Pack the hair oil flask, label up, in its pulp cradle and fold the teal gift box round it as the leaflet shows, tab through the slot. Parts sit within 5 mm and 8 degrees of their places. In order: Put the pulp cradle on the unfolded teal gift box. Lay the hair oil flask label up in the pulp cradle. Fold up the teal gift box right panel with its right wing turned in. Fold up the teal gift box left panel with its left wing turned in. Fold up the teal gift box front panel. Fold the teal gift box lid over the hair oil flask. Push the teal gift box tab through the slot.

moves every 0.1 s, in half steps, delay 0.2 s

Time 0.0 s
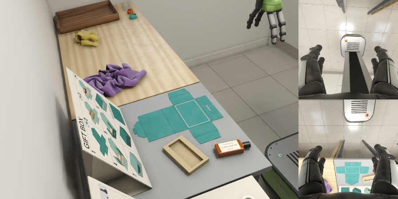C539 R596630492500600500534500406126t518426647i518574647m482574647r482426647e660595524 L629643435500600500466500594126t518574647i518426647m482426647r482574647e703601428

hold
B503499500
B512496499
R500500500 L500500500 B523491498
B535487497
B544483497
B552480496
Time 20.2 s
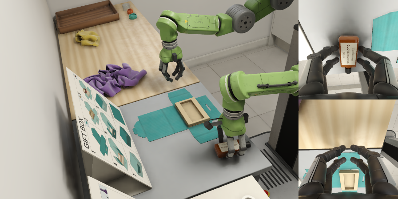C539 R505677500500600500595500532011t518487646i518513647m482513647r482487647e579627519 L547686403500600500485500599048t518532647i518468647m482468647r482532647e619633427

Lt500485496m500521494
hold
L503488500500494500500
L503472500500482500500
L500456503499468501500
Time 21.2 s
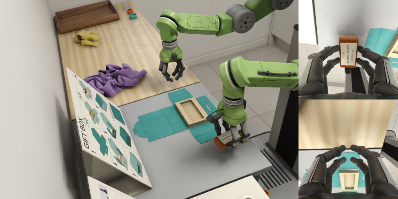C539 R506677500500600500595500532011t518487646i518513647m482513647r482487647e579627519 L546675406500600500451500587041t518529646i518472646m482471646r482529646e618631427

L467496566500448500500
L468500568500448500500
L470500566501448501500
L470498566501448501500
Re499502499 L470496566501448501500e466498514
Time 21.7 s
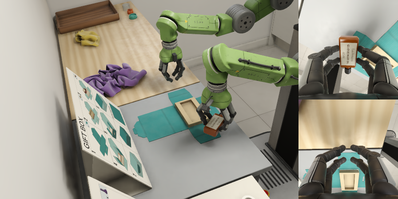C539 R505677500500600500595500532011t518487646i518513647m482513647r482487647e579627519 L537674423501600499417501556041t518529646i518472646m482471646r482529646e611632429

L470498566501448501500e466498517
L470498566501448501500e466500517
L470498566501448501500
L470498563501448501500
L471506562501448501500e466500519
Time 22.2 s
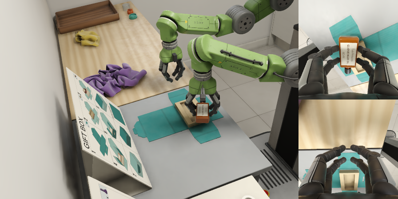C539 R505677500500600500595500532011t518487646i518513647m482513647r482487647e579628519 L528674440500600499401500512041t518529646i518472646m482471646r482529646e603633433

Re499498499 L478514549501454501500e473506518
L490524527501462501500
L497524508501474501500
L501510501501486501500
hold
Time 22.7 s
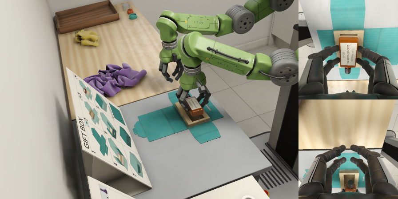C539 R505677500500600500595500532011t518487646i518513647m482513647r482487647e579628519 L522679452500600500405500470041t518529646i518472646m482471646r482529646e595636437

hold
L501498499
hold
hold
L501498499
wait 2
R503510497501500501500 L499506499
R503520497504500501500 L499516499500502500500
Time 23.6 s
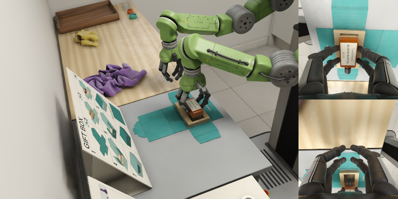C539 R505677500500600500595500532011t518487646i518513647m482513647r482487647e579628519 L522679452500600500405500468041t518529646i518472646m482471646r482529646e595636437

R503526497504500501500 L500522497
R503526497504500501500 L501520499
R504526496504500501500 L501516499
R506524497504500501500 L501510499
R504514499 L503504500
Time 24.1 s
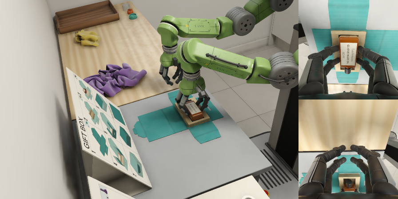C539 R505682500499600503595500532011t518487646i518513647m482513647r482487647e580630519 L522683452500600500405500469041t518529646i518472646m482471646r482529646e595638437

L503500500
hold
hold
R501510501 L503504500
R500520503 L503508500
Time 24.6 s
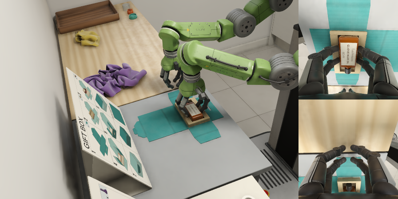C539 R506685499499600505595500532011t518487646i518513647m482513647r482487647e580631519 L522685452500600500405500469041t518529646i518472646m482471646r482529646e596639437

R501522501 L503512500
R501516499 L503514500
R504510493 L504516499
R506506489
R504506487m500501500
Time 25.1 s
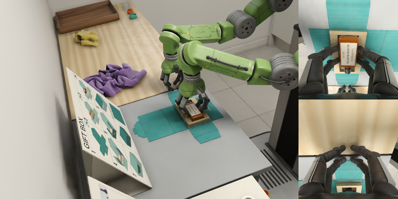C539 R506689499498600505595500532011t518487646i518513647m482513647r482487647e580633519 L521685452499600500405499469041t518529646i518472646m482472646r482529646e595639437

R506504486r500499500
R506500486
R507496485
R507492485m500501501
R507488485
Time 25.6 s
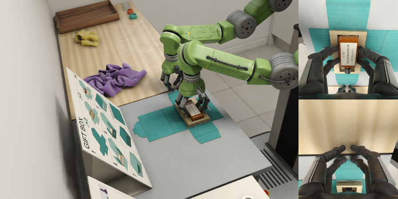C539 R506689499498600506595500532011t518487646i518513647m482513646r482488646e580633519 L521685452499600500405499469041t518529646i518472646m482472646r482529645e595639437

R507484485496500499500r500498501
R507480482494500497500m500502501
R509478480490500496500
R507478479486500494500
R507480479482500493500
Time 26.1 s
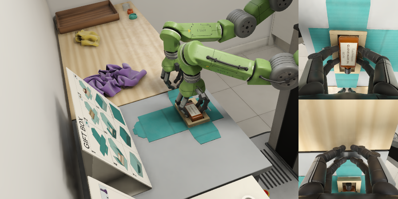C539 R506685497498600504595500531011t518487646i518513647m482512646r482488646e580632518 L521685451499600500405499469041t519529646i518472646m482472645r482529645e595639437

R507476482482500493500
R506476486484500496500
R504480490489500497500
R499492507499500499500m500502500
R491506525508500503500
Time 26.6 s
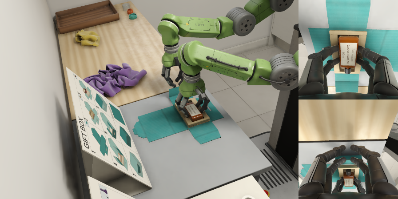C539 R508679493503599490595500531011t518487646i518513647m482513647r482486647e579630519 L521685451499600500405499469041t518529646i518472645m482472646r482529645e595639437

R488524531516500504500m500500499
R491538528517500506500m500499500r500501500e504504499
R494542517516500504500e507506499
R499536507511500503500m500499500e506512497 Le503504500
R501524501508500503500
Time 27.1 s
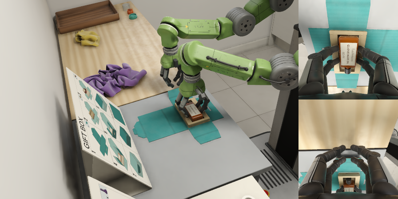C539 R506684499500600499595500532011t518487646i518513647m482514647r482486647e579630519 L521685451499600500405499469041t518529646i518472646m482472646r482529645e595639437

R500512500506500503500
R500506500
hold
hold
hold
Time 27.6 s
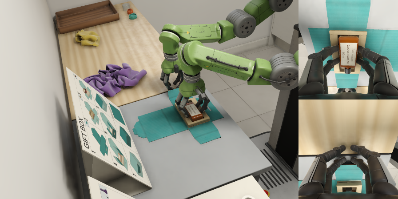C539 R506689499499600505595500531011t518487646i518513647m482513647r482487647e580632519 L521685451499600500405499469041t518529646i518472645m482472646r482529645e595639437

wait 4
R501498493497500500500
R504492484493500499500
R506480483489500497500
R507470482486500494500
R509466477483500494500r500500499
R510466470479500493500
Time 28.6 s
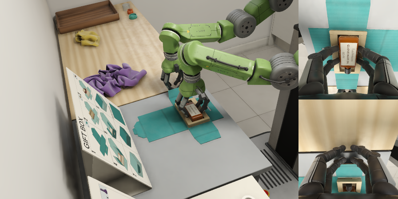C539 R507687497500600500595500531011t518487646i518513647m482513647r482487647e580632519 L521685451499600500405499469041t518529646i518472645m482472646r482529645e595639437

R512470463479500493500
R512476461479500493500
R513482456480500494500
R516488453482500493500
R518496449486500494500
